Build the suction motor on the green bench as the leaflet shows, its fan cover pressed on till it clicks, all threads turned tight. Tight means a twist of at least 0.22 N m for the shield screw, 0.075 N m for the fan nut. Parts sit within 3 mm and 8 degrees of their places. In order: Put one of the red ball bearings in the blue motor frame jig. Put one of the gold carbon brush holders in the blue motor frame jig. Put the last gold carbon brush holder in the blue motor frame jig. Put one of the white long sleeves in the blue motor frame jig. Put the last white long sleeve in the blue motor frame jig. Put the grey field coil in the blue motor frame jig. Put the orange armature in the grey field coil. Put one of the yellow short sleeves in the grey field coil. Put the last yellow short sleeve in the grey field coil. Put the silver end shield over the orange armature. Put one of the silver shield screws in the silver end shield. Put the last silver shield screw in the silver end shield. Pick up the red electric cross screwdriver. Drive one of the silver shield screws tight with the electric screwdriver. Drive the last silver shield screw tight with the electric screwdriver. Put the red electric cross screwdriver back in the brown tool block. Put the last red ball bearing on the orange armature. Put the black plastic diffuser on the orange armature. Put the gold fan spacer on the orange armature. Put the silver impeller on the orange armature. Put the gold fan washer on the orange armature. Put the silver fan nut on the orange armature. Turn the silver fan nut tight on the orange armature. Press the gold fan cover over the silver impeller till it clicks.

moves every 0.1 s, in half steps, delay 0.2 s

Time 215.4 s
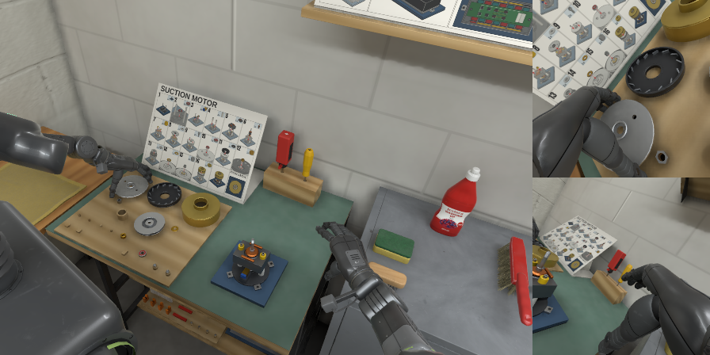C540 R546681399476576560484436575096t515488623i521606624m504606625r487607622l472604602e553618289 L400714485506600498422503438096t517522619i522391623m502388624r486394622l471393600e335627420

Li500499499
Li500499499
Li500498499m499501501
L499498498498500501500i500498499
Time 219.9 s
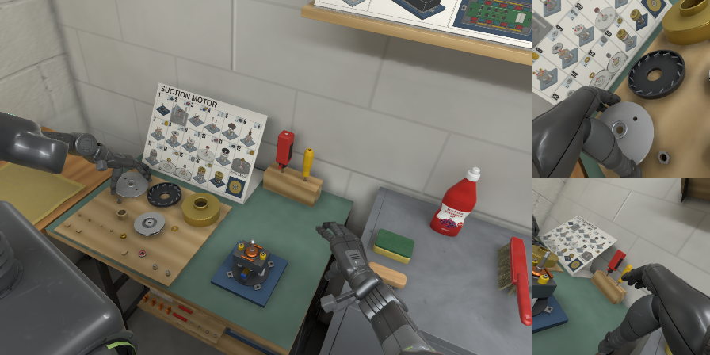C540 R546681399476576560484436575096t515488623i521606624m504606625r487607622l472604602e553618289 L400712485506600497422503437096t511514622i522392624m505391625r487396623l471393600e335627420

L501502497r501504501
L499506498
L499506498t498496501
hold
hold
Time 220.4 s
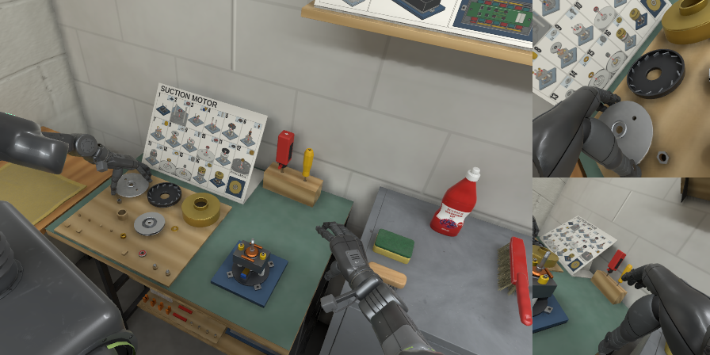C540 R546681399476576560484436575096t515488623i521606624m504606625r487607622l472604602e553618289 L400713485506600497422503438096t511513622i522392623m505391625r487395623l471393600e335627420

hold
Lt499498501m500501500r500502501
Lt501500500m500499500r500499500
Lt500500499i500499499m500499499r500499499
Lt500501499i500498499m500498499r500498499l500498498
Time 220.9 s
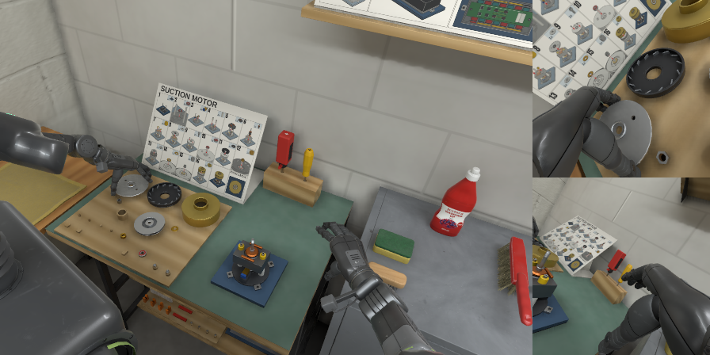C540 R546681399476576560484436575096t515488623i521606624m504606625r487607622l472604602e553618289 L400713485506600497422503437096t510515621i522392623m505391625r487396623l471393600e335627420

Lt500502498i500496498m500497498r500498499l500497498
Lt499503498i500495497m500496498r500497498l500496497
Lt502507497i500488493m500492495r501492495l500491493
Lt506508496i499491492m500492494r501492495
